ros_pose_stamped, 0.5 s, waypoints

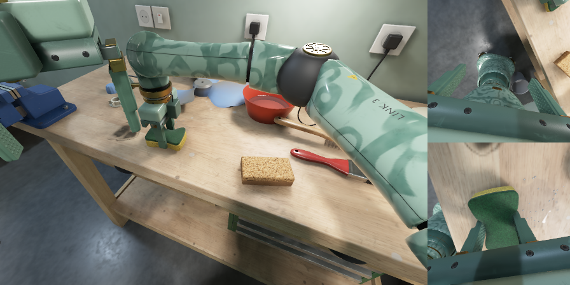R 612 -62 18, 1 0 -100, 82 -57 1, 46. L 411 48 226, 0 0 -100, 0 -100 0, 110. Camera 205 -31 360, 68 -28 -68, -38 -93 0
right_pose: {position: {x: 0.6116, y: -0.0619, z: 0.0184}, orientation: {x: 0.887, y: 0.462, z: 0.002, w: 0.004}}
right_gripper: {position: 0.0458}
left_pose: {position: {x: 0.4113, y: 0.0477, z: 0.2257}, orientation: {x: 1.000, y: -0.001, z: -0.001, w: 0.000}}
left_gripper: {position: 0.1100}

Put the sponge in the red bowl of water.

right_pose: {position: {x: 0.6111, y: -0.0756, z: 0.0488}, orientation: {x: 0.887, y: 0.462, z: -0.001, w: 0.002}}
right_gripper: {position: 0.0441}
left_pose: {position: {x: 0.4115, y: 0.0479, z: 0.2256}, orientation: {x: 1.000, y: 0.000, z: -0.001, w: 0.000}}
